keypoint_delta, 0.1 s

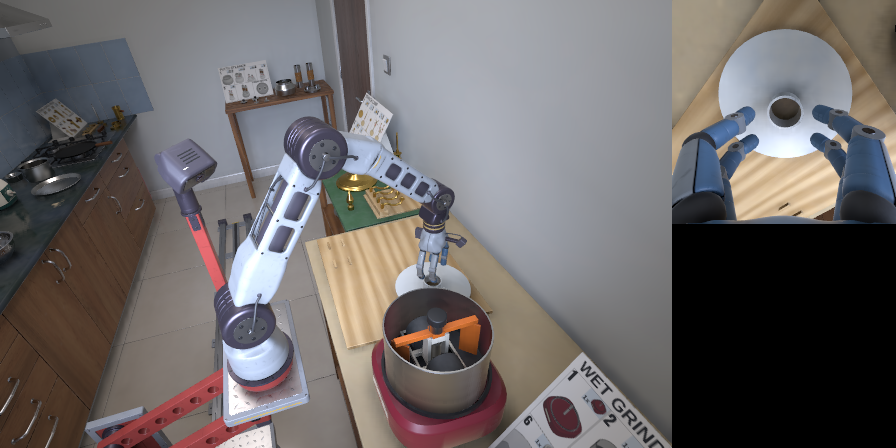R 197 775 849, 0 100 0, -53 0 -85, 63, tips 19 -40 147, 18 40 147, -18 40 147, -18 -40 147. Base. Camera 870, -7 56 82, 99 12 0

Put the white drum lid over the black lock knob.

R499507499503499503498499496t500499500i500500500m500500500r500499500
